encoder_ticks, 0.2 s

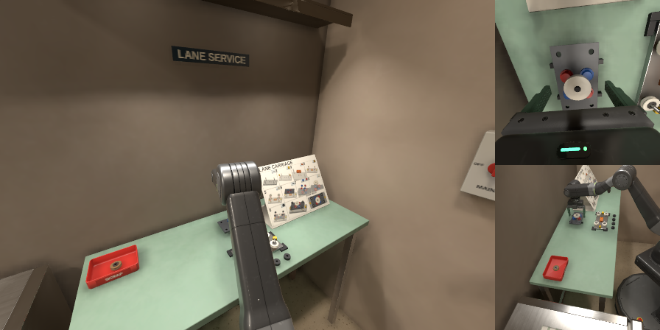R joints -33 54 48 0 78 75, 648 307 47, 0 0 -100, -67 -74 0, 106. Torso joints 344. Base. Camera -79 28 606, 90 27 -35, 29 -96 0
1671,2662,2598,2050,2933,2902,106,344,0,0,2048

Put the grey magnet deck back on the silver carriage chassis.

1671,2674,2616,2049,2900,2906,106,344,0,0,2048
